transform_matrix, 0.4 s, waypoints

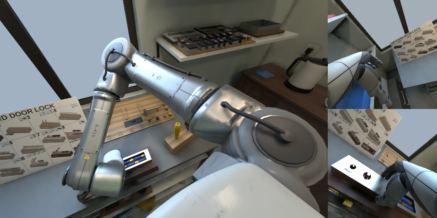R 404 -15 81, 3 1 -100, 96 -26 3, 51, tips 13 17 134, 26 84 135, 7 84 135, -11 46 60. L 404 514 467, 0 0 -100, -100 0 0, 104, tips 9 10 133, 25 -112 135, 7 -113 135, -11 -113 131. Base. Head -39 46. Camera 115 -48 664, 54 -44 -72, -63 -78 0
right matrix: 0.264 0.964 0.031 0.404 0.964 -0.265 0.005 -0.015 0.013 0.028 -1.000 0.081; gripper: 0.051; thumb: 0.013 0.017 0.134; index: 0.026 0.084 0.135; middle: 0.007 0.084 0.135; ring: -0.011 0.046 0.060
left matrix: 0.000 -1.000 -0.001 0.404 -1.000 0.000 -0.002 0.514 0.002 0.001 -1.000 0.467; gripper: 0.104; thumb: 0.009 0.010 0.133; index: 0.025 -0.112 0.135; middle: 0.007 -0.113 0.135; ring: -0.011 -0.113 0.131
base: 0.000 0.000 0.000
head: -0.678 0.800

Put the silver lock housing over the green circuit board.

right matrix: 0.264 0.964 0.025 0.404 0.964 -0.265 0.006 -0.014 0.012 0.023 -1.000 0.071; gripper: 0.036; thumb: 0.018 0.063 0.119; index: 0.023 0.060 0.130; middle: 0.006 0.061 0.128
left matrix: 0.000 -1.000 -0.001 0.405 -1.000 0.000 -0.002 0.514 0.002 0.001 -1.000 0.466
